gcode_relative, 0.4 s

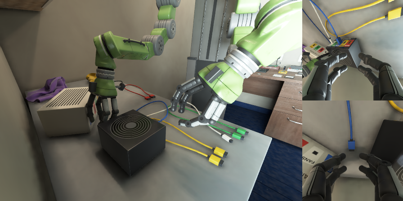R 630 -31 61, 29 5 -96, -17 98 0, 32, tips 19 -24 146, 18 24 147, -18 24 146, -18 -24 147. L 519 234 146, 34 -51 -79, 31 85 -42, 27, tips 19 21 146, 18 -22 146, -18 -21 147, -18 22 147. Base. Camera 786 400 325, -62 -67 -41, -72 69 -2

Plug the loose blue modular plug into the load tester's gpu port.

T1 G91 G1 X0.3 Y-1.7 Z-21.8 A-0.1 B0.1 C-0.5 S31.7
T2 G91 G1 X0.0 Y0.0 Z0.0 A0.0 B0.0 C0.0 S27.2
